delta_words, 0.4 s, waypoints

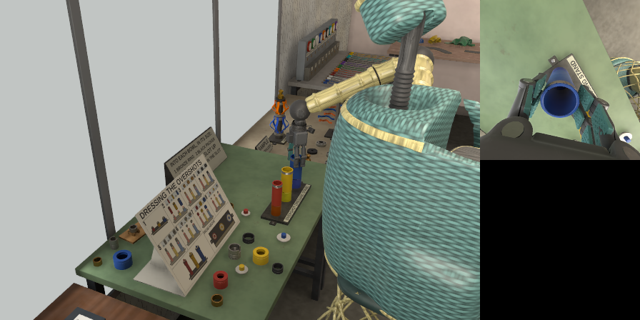R 247 921 1717, 0 100 0, 26 0 -97, 59. Base. Camera 1064, 0 47 88, 100 0 0

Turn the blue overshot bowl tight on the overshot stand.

R right 0 ccw 2 open 9 B500500500
